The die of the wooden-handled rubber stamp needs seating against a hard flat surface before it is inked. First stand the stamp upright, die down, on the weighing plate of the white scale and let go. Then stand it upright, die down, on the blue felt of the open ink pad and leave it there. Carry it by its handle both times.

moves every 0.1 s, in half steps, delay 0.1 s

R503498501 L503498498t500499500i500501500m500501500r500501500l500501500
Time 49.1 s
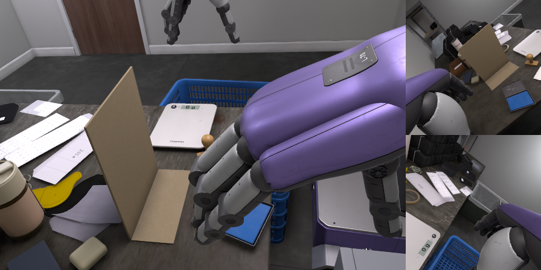C537 R491584487500600500403500525168t526482716i537682718m507683719r478684713l451681680e576493589 L523579312500600500597500475168t526518716i537318718m507317719r478316713l451319680e645578267

L504502502t500491501i500509501m500509500r500509500l500507504
L506506506t500488501i500514501m500512500r500512500l500508504
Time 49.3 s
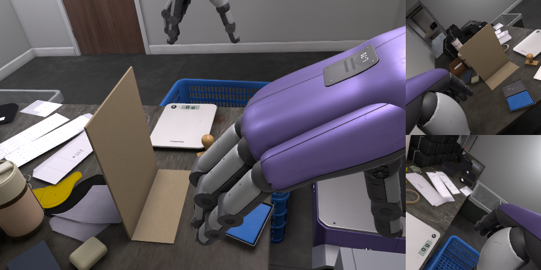C537 R491584487500600500403500525168t526482716i537682718m507683719r478684713l451681680e576493589 L523579312500600500597500475168t526517716i537319719m507318719r478317713l451321681e645578267

L509514511t500485501i500513500m500512500r500512500
L512522516t500487500i500511500m500512500r500512500l501507503
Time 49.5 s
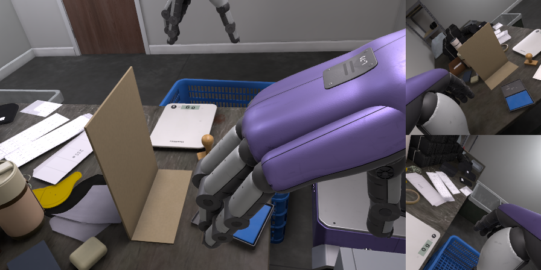C537 R491584487500600500403500525168t526482716i537682718m507683719r478684713l451681680e576493589 L523580313500600500597500475157t527510717i537328720m507325719r478325713l451325683e646578267

L514530524t500487500i500512500m500512500r500512500l500506503
L515536530t500495500i500505500m500512500r500512500l499506503
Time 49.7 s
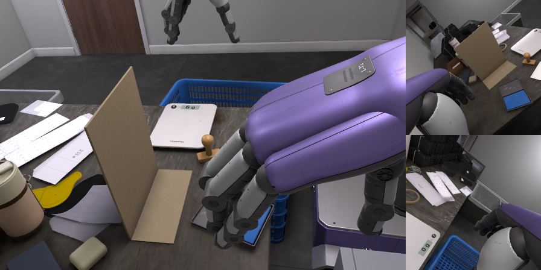C537 R491584487500600500403500525168t526482716i537682718m507683719r478684713l451681680e576493589 L524584315500600499597500476136t527498718i537337719m507335719r478335713l453335688e647580268

L519542540t500495500i500505500m500505500r500505500l499505502
L519546544t500499500i500501500m500499500r500503500
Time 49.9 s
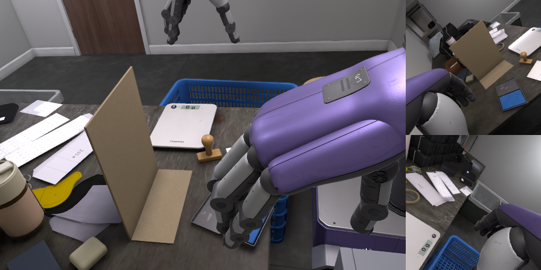C537 R491584487500600500403500525168t526482716i537682718m507683719r478684713l451681680e576493589 L526588319501600499597499476126t527494718i537342719m507343719r478342713l452339689e650582269

L518546550t500492500i500504500m499500500
L514544552t500499500i500501500m500501500
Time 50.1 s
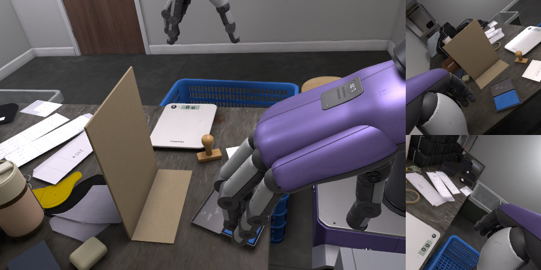C537 R491584487500600500403500525168t526482716i537682718m507683719r478684713l451681680e576493589 L528594324501600499597499476124t527493718i537343719m507341719r478343713l452341690e652584271

L509538555t500492500i500504500m500504500r500501500
L505532560t500502500i501500500
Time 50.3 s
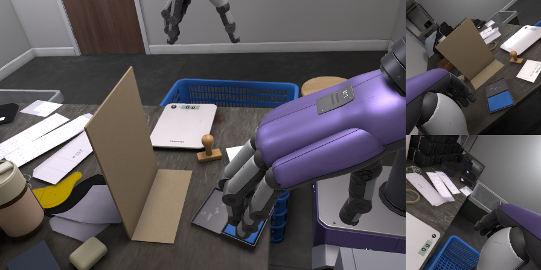C537 R491584487500600500403500525168t526482716i537682718m507683719r478684713l451681680e576493589 L529599331501600499597499476119t527490718i537345719m507343719r478343713l452342690e654586272

L500526563i500499500
L495518566
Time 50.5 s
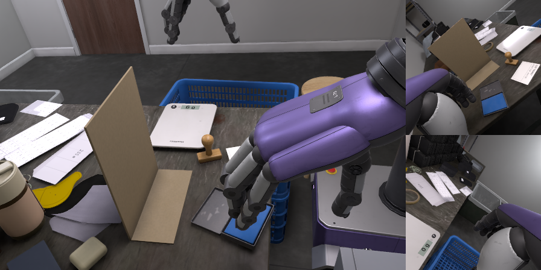C537 R491584487500600500403500525168t526482716i537682718m507683719r478684713l451681680e576493589 L529603337501600498597499476117t527488718i537346719m507345719r478344713l452342690e653586272

L488510567
L484500567t500501500
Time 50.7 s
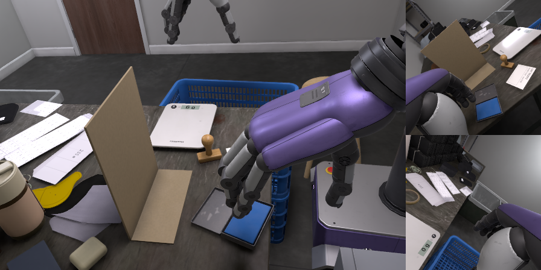C537 R491584487500600500403500525168t526482716i537682718m507683719r478684713l451681680e576493589 L528605345501600498597498476119t526491718i537345719m507345719r478344713l452342690e649585272

L480496565
L476494563
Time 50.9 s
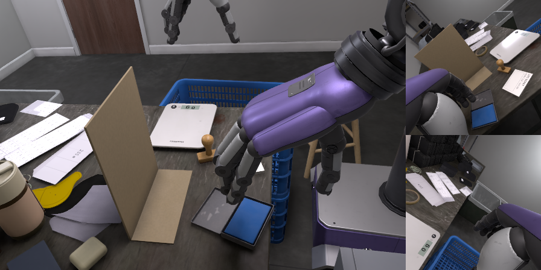C537 R491584487500600500403500525168t526482716i537682718m507683719r478684713l451681680e576493589 L526605353502600498597498476120t526491718i537345719m507345719r478344713l452342690e642583270

L473492565505508504500
L470490564506516503500
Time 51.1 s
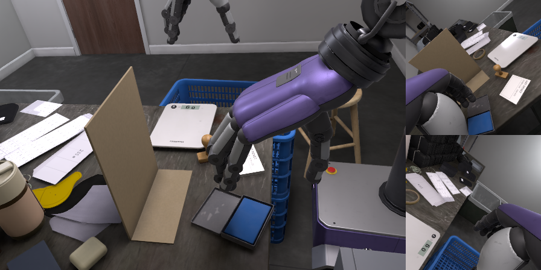C537 R491584487500600500403500525168t526482716i537682718m507683719r478684713l451681680e576493589 L523605360502600497597498475120t526491718i537345719m507345719r478344713l452342690e633580269

L468490560506522503500
L465488560507530505500
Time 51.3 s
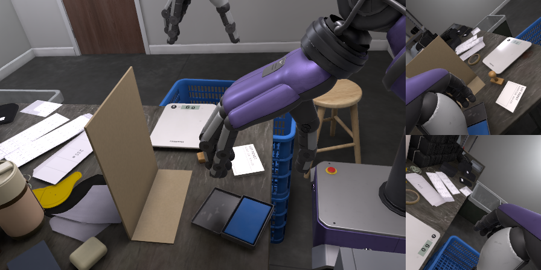C537 R491584487500600500403500525168t526482716i537682718m507683719r478684713l451681680e576493589 L519605367502600497595497469120t526491718i537345719m507345719r478344713l452342690e623577269

L463488559507534505500
L463486559509534504500
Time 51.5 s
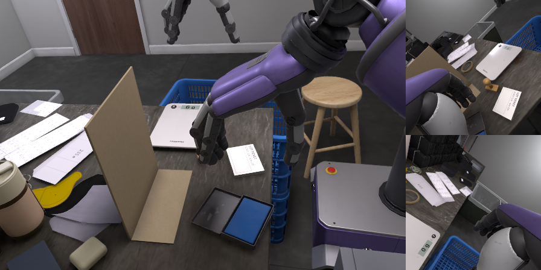C537 R491584487500600500403500525168t526482716i537682718m507683719r478684713l451681680e576493589 L515604374503600496590496457120t526491718i537345719m507345719r478344713l452342690e615573269

L462484557510534506500
L461484555509534507500
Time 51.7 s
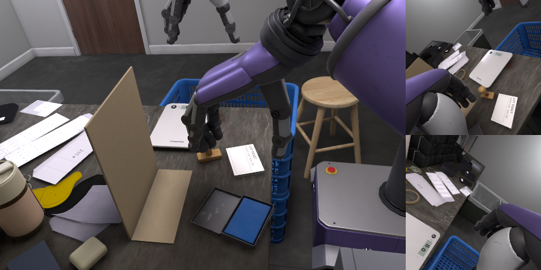C537 R491584487500600500403500525168t526482716i537682718m507683719r478684713l451681680e576493589 L511603380503600496583495445120t526491718i537345719m507345719r478344713l452342690e606571271

L460486554509532507500e439532550
L458490555510532506500e441538558
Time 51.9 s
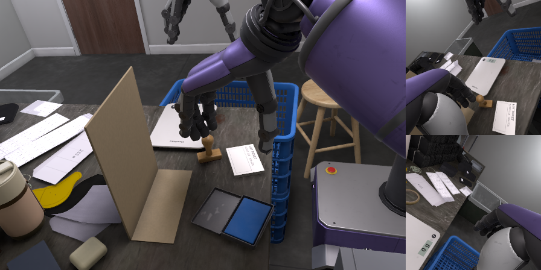C537 R491584487500600500403500525168t526482716i537682718m507683719r478684713l451681680e576493589 L507602386503600496575495434120t526491718i537345719m507345719r478344713l452342690e599571274

L459496557509532504500
L460500554507532505500
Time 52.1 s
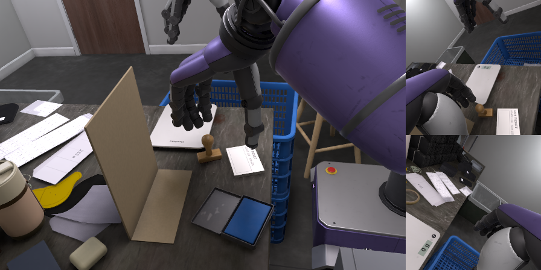C537 R491584487500600500403500525168t526482716i537682718m507683719r478684713l451681680e576494589 L502602393503600497565496424120t526491718i537345719m507345719r478344713l452342690e592574280

L465508546506532506500
L472516535506532506500
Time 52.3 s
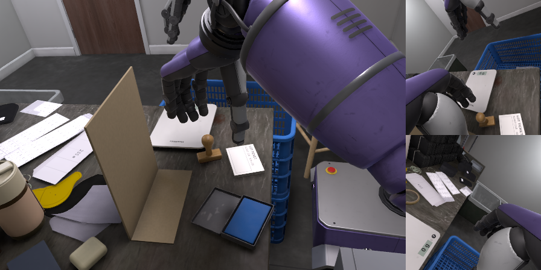C537 R491584487500600500403500525168t526482716i537682718m507683719r478684713l451681680e576493589 L498603399503600497554496416120t526491718i537345719m507345719r478344713l452342690e585576286

L482526525507532505500
L491534512507528505500
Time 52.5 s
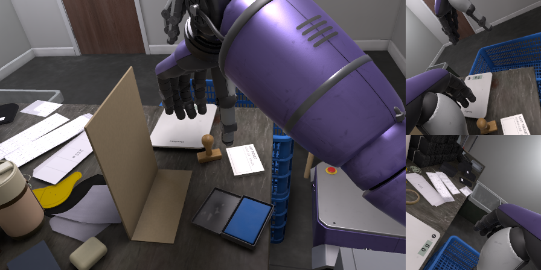C537 R491584487500600500403500525168t526482716i537682718m507683719r478684713l451681680e576493589 L495605402502600498542497409120t526491718i537345719m507345719r478344713l452342690e580577290

L497538502505522504500
L499538498502514503500
